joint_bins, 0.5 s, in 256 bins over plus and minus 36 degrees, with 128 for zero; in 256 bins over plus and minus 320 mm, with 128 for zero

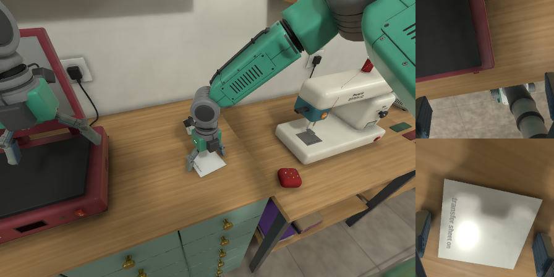R joints 115 17 37 100 -67 -44 53, 499 -175 883, 0 0 -100, 16 -99 0, 108. L joints 153 -3 21 106 -9 -48 26, 461 144 1093, 0 0 -100, 0 -100 0, 116. Torso joints 355. Base. Head -21 43. Camera 121 -31 1364, 68 -27 -68, -36 -93 0

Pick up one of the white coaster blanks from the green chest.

128 128 129 127 129 126 126 133 127 128 128 127 128 128 128 255 128 128 128 128 128 128
